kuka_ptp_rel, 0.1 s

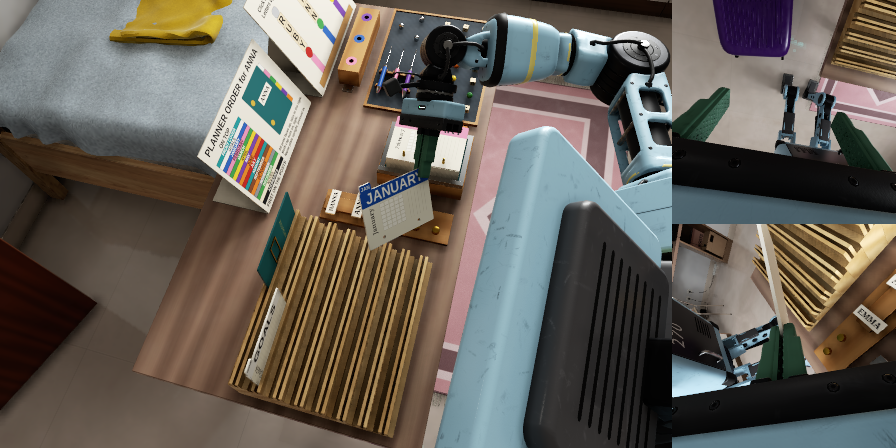R joints 71 82 -35 99 -42 85 -34, 428 -363 193, -4 81 -58, 73 -37 -57, 2. L joints 8 136 58 112 139 -95 56, 370 224 389, 0 0 -100, 0 -100 0, 110. Torso joints 366. Base. Camera 356 151 1036, 20 -40 -89, -95 -29 -9

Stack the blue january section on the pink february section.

R: PTP_REL {A1 -3.84, A2 3.35, A3 -2.23, A4 -2.80, A5 7.50, A6 -0.87, A7 -2.31}
R: GRIP(0.0)
